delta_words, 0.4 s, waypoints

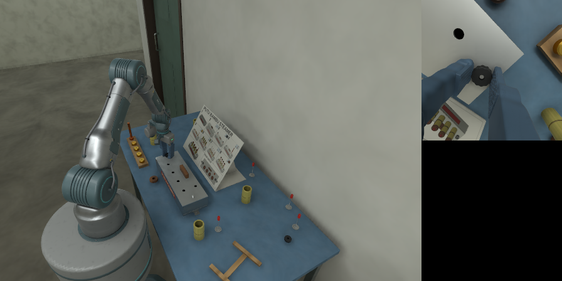R -239 922 1114, 0 100 -1, -82 0 58, 29. Base. Camera 1009, 1 60 80, 100 -1 0

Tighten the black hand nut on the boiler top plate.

R right 12 away 7 tipaway 1 cw 49 close 28 B500500500
